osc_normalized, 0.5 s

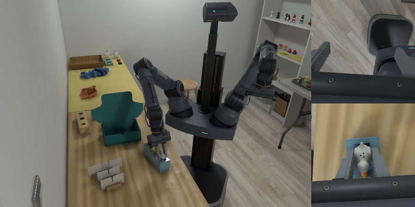R 569 -67 84, 21 29 -94, 81 -59 0, 28. L 304 327 319, 0 0 -100, 0 -100 0, 110. Base. Camera 1485 307 917, -80 -36 -47, -41 91 1

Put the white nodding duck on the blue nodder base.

[-0.025, -0.032, 0.106, 0.000, 0.000, 0.000, 0.19, 0.000, 0.000, 0.000, 0.000, 0.000, 0.000, -1.00, 0.000, 0.000, 0.000]
